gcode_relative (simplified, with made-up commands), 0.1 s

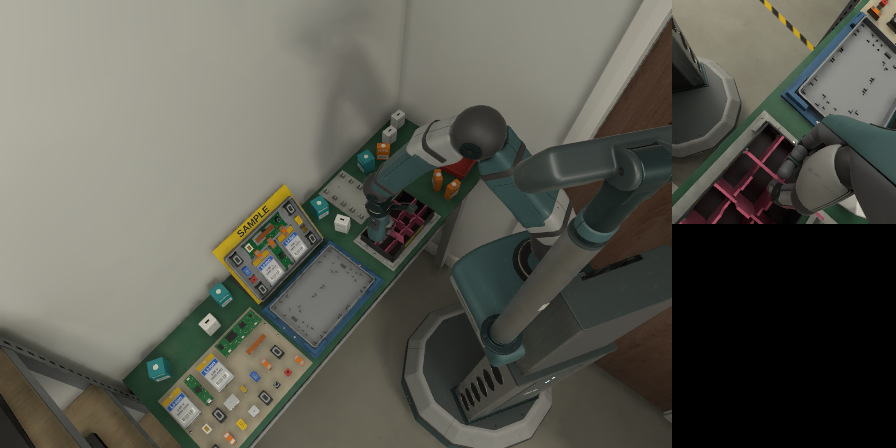R 354 255 889, 27 -55 -79, -42 67 -61, 0, tips 15 42 122, 19 53 108, 7 44 75. Base. Camera -253 566 2134, 47 -12 -87, -32 -95 -5

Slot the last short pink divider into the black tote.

G91 G1 X0.1 Y0.1 Z-1.7
